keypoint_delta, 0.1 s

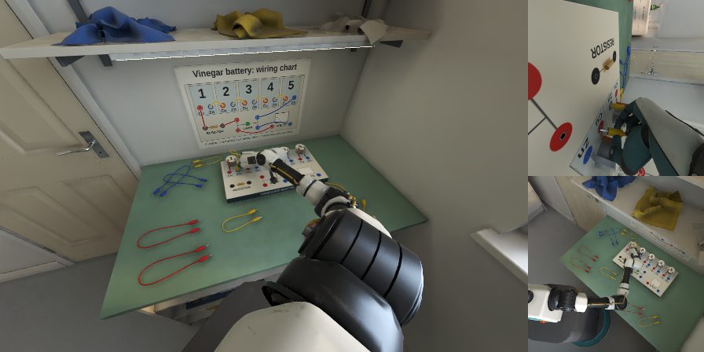R -87 594 676, -21 62 76, -96 0 -27, 1, tips 14 35 106, 19 55 108, 7 45 62, -10 43 55, -22 42 51. Base. Head -50 45. Camera 1503, 0 71 70, 100 -1 0

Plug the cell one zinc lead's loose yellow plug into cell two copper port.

R502500495497500499506500502t504514493i502487492m500500500r500500500l500500501 B500500500
